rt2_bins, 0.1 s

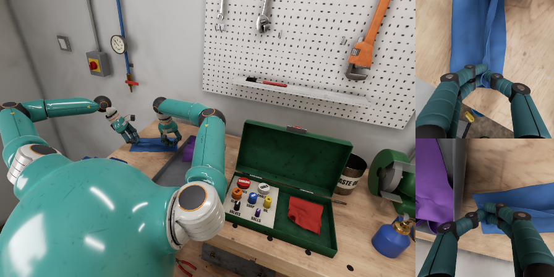R 576 74 36, 23 -8 -97, -24 96 -14, 0, tips 0 -7 143, 12 6 144, -12 10 145. L 522 252 37, 22 -42 -88, -93 -36 -6, 0, tips 0 5 143, 12 -4 145, -12 -4 145. Base. Camera -237 -329 665, 81 22 -55, 30 -95 5

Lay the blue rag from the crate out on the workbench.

0 127 128 126 128 128 128 255 128 128 128 128 128 128 128 128 128 127 128 126 128 128 128 255 128 128 128 128 128 128 128 128 128 128 128 128
